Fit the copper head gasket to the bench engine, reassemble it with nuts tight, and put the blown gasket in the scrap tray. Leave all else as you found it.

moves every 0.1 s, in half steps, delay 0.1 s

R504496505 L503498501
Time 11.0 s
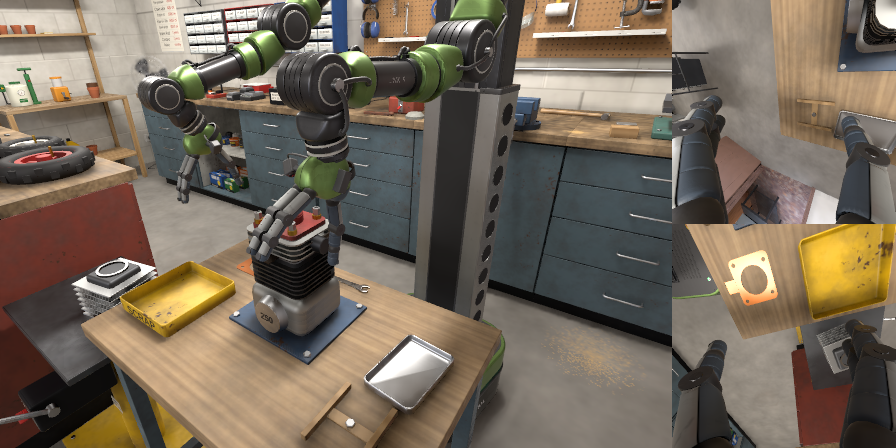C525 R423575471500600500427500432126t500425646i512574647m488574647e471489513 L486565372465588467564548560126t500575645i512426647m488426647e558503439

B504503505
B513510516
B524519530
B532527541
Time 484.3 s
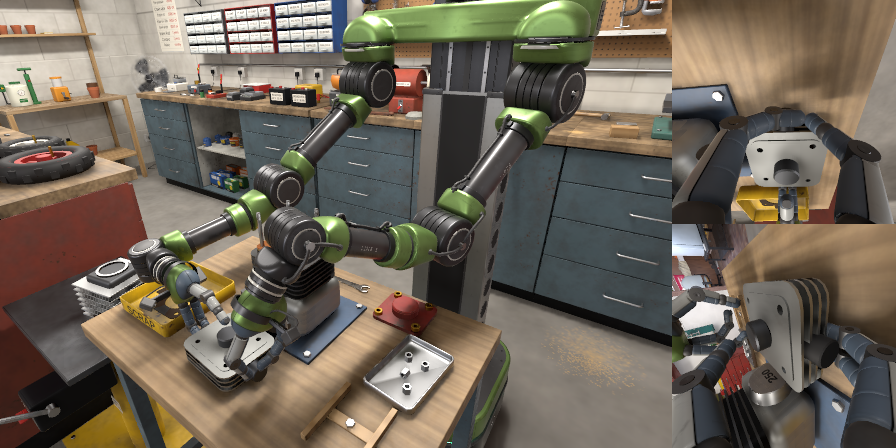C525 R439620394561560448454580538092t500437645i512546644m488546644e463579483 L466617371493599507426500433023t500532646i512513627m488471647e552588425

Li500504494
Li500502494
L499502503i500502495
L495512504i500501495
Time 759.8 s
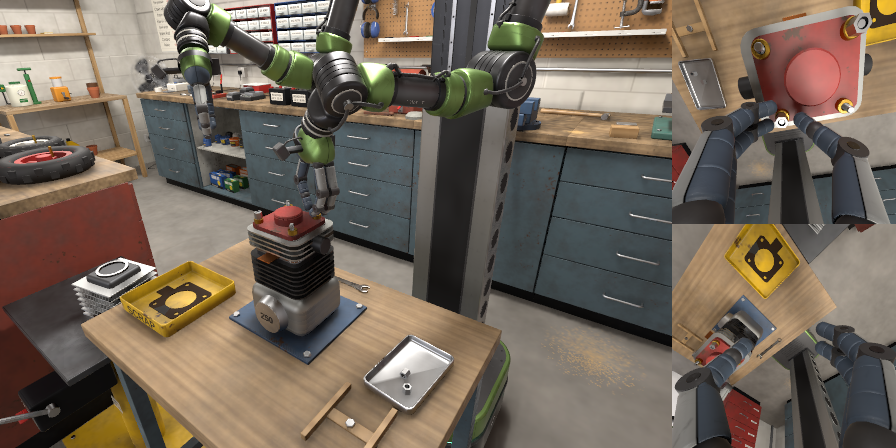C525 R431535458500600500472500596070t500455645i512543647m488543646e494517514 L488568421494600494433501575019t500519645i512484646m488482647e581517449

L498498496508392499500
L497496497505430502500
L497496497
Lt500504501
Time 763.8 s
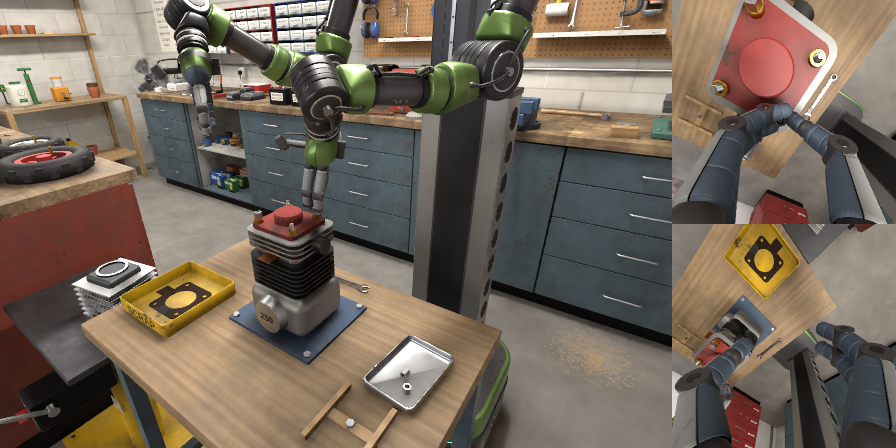C525 R431535458500600500472500596070t500455645i512543647m488543646e494517514 L489568422484599503520500598000t500510645i512500643m488488646e571511443

hold
L503498492499496498500t500491496m500503499
L503498492499492498500t500497499m500501500
L501500493499482498500t500501500i500499500m500499500
L502500495499466498500t500502500i500497501m500497500
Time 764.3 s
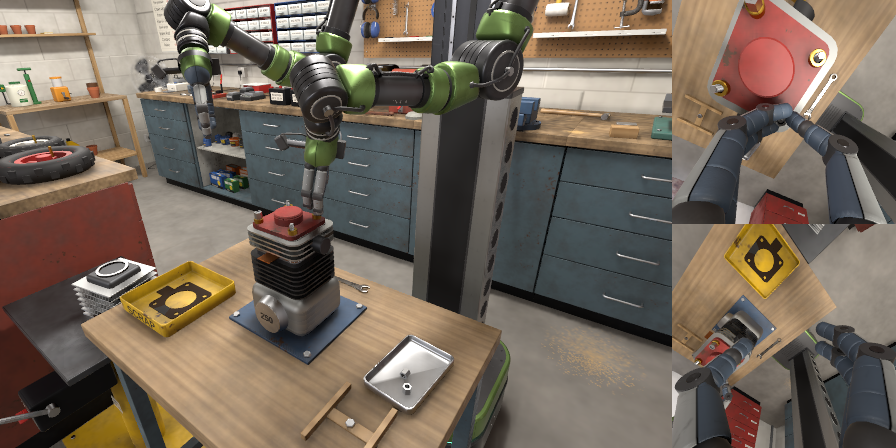C525 R431535458500600500472500596070t500455645i512543647m488543646e494517514 L489568422485599503520500598000t500511646i512500643m488488646e571511443

L501500497498434494500t500502499i500495501m500496500
L500500500499404492500t500503499i500493501m500495500
L499498503501382491500t500504499i500488502
L497498503503372492500t500504499i500489502m500499500
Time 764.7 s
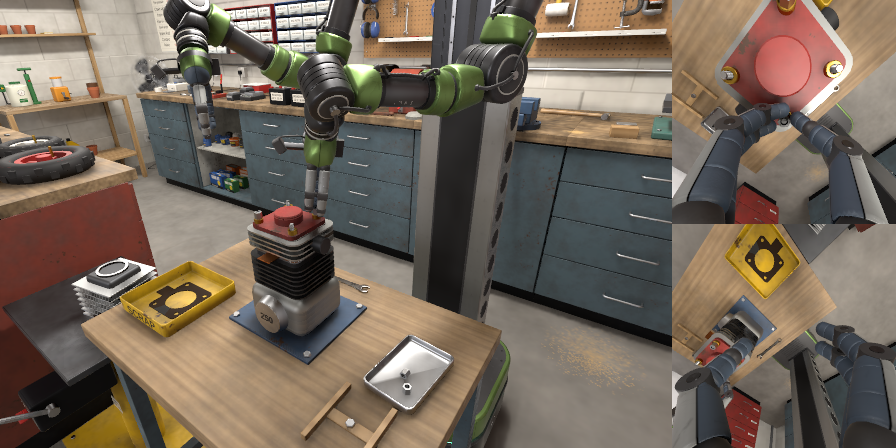C525 R431536458500600500472500596070t500455645i512543647m488543646e494517514 L489568421487599498490501599009t500516646i512496643m488484646e574513445

L498498501506370493500t500502500i500491502m500500501
L497498499508370494500i500494502
L499498498509370496500
L499498498508376499500
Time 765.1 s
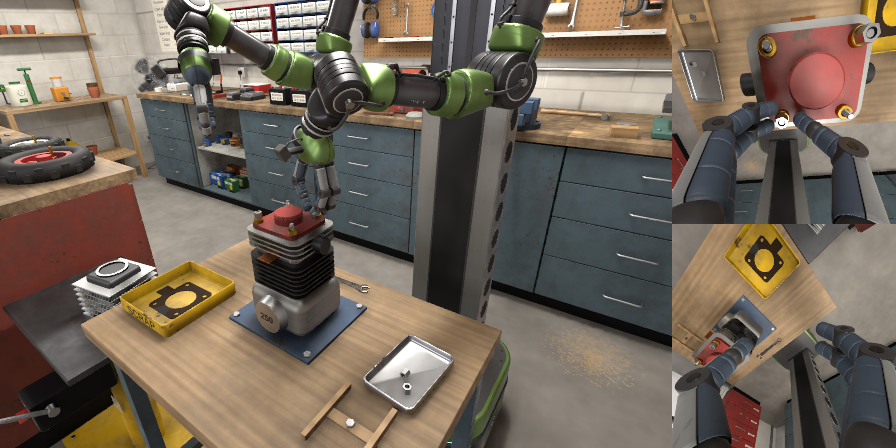C525 R431535458500600500472500596070t500455645i512543647m488543646e494517514 L488568420496600494427501568018t500519645i512485646m488482647e581517450

L499496498507410501500
hold
L497496497501482502500t500503501
hold
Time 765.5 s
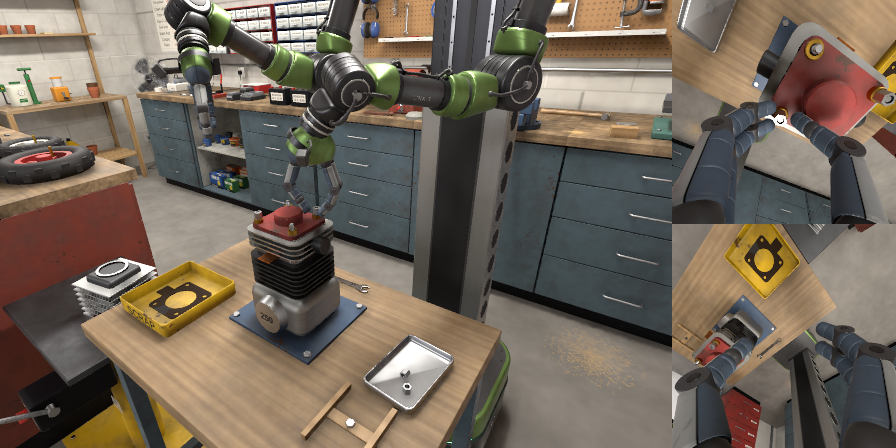C525 R431535458500600500472500596070t500455645i512543647m488543646e494517514 L488568421500600497402500519016t500516645i512483647m488483647e585519453

Lt500505502
hold
Lt500506502
Lt500507502
Lt500508502
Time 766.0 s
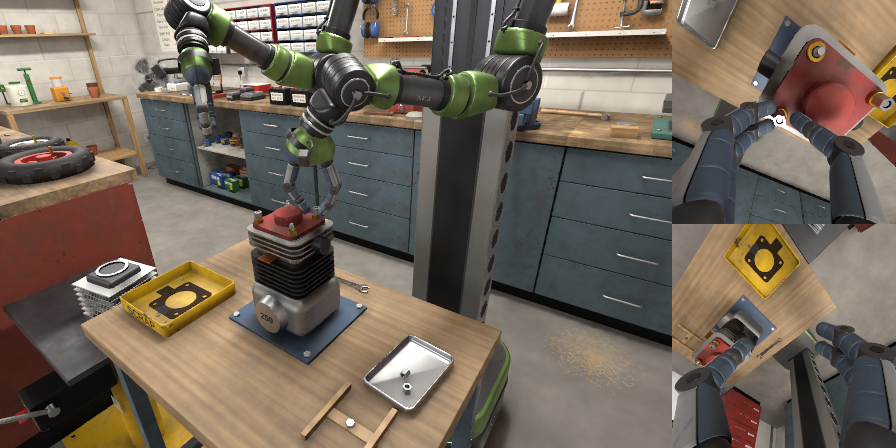C525 R431535458500600500472500596070t500455645i512543647m488543646e494517514 L488568421500600497401500517015t500515645i512483647m488483647e585519453

hold
Lt500509502
hold
Lt500510502
hold
Lt500511502
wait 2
L497496497501494502500t500508502i500501500m500501500
L498496496503462501500t500498501i500505500m500505500
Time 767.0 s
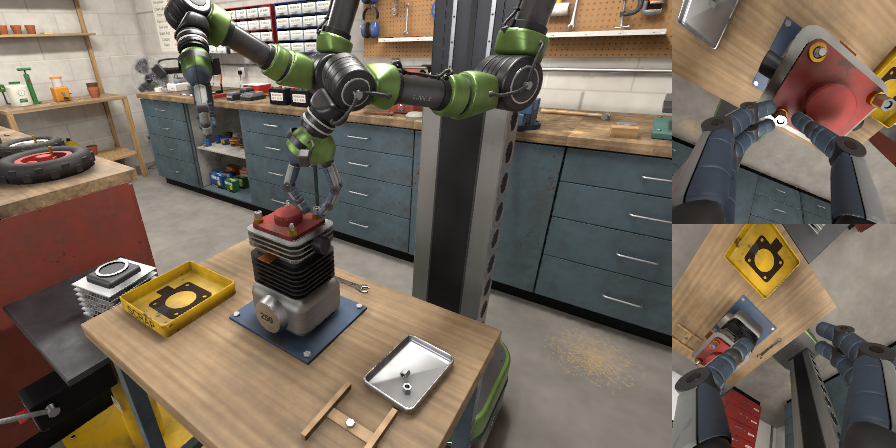C525 R431535458500600500472500596070t500455645i512543647m488543646e494517514 L488568421500600497401500517017t500517645i512483647m488483647e585519453

L498496494504430500500t500497501m500505500
L498496496504432500500t500496500i500505500m500505500
Lt500495500i500505500m500501499
L502498499501486502500t500495500i500505500
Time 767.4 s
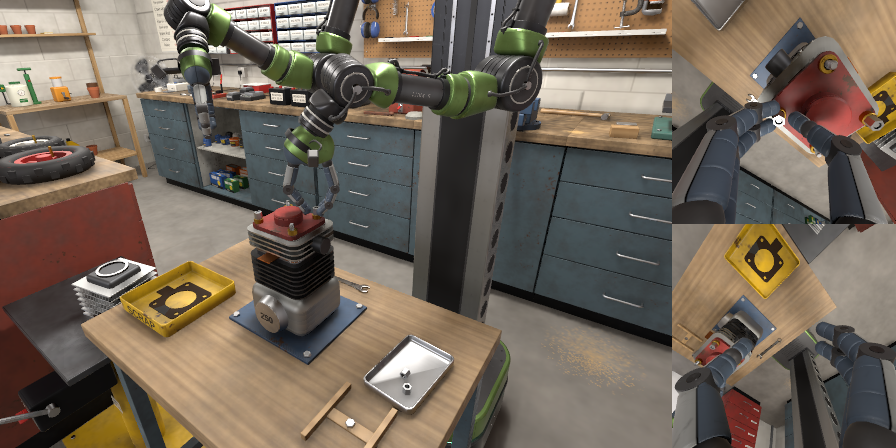C525 R431535458500600500472500596070t500455645i512543647m488543646e494517514 L488568420500600499401500489010t500513645i512487647m488484648e586519454

L504500498498508501500t500496500i500505500
L503500503496546500500t500495500i500506500
L503500503493588499500t500499499i500502499m500503499
L504498505489618500500t500494497i500504497m500507498
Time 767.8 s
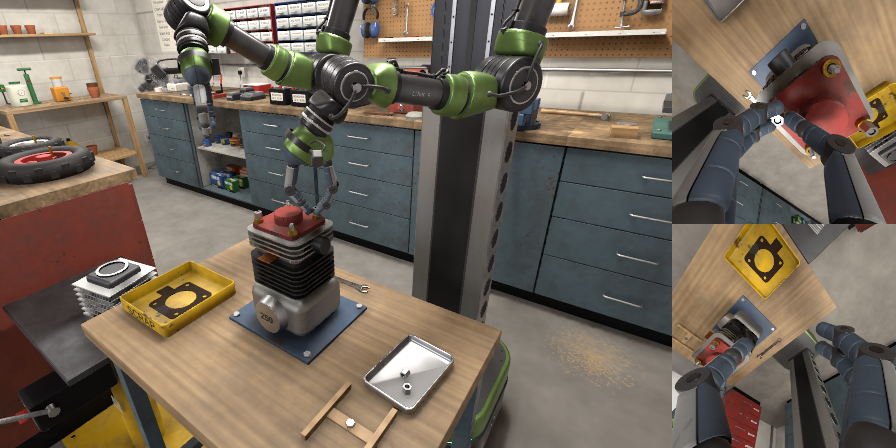C525 R431535458500600500472500596070t500455645i512543647m488543646e494517514 L488568420500600499401500489002t500508646i512492647m488484647e586519454

L504498505490634502500t500490494i500507496m500510497
L506498504492638506500t500488494
L507498501492640508500i500507497m500510496
L508498499495640509500
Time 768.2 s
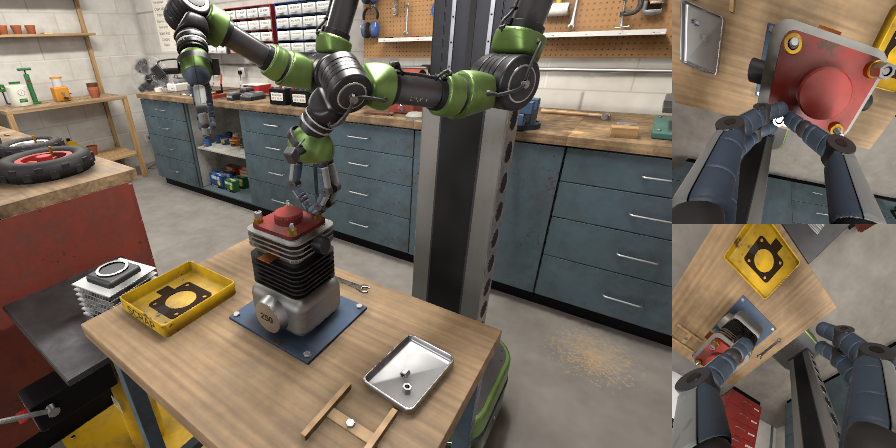C525 R431536458500600500472500596070t500455645i512543647m488543646e494517514 L488568421498600494416501554000t500508645i512497645m488486646e583518451

L509498496496640510500
L508498494498640512500m500509497
L510496492500632511500
L508496492501596508500
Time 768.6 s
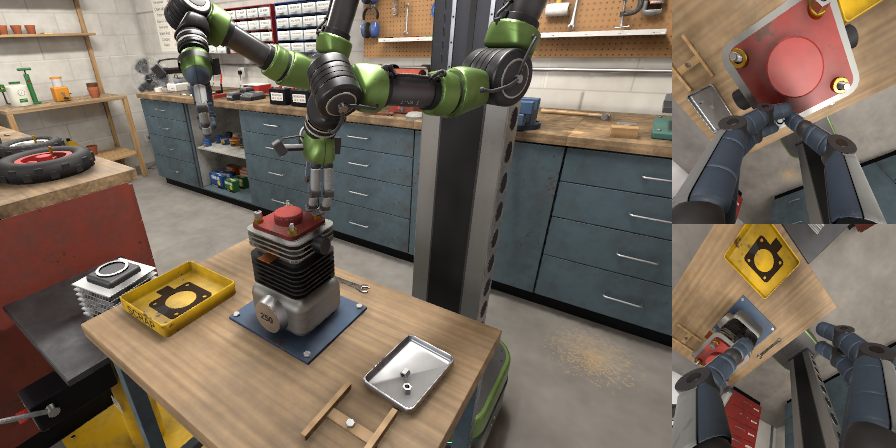C525 R431535458500600500472500596070t500455645i512543647m488543646e494517514 L489568422488599496478501597000t500509645i512500643m488488646e576515446

L504496494502554504500
hold
Li500499501
hold
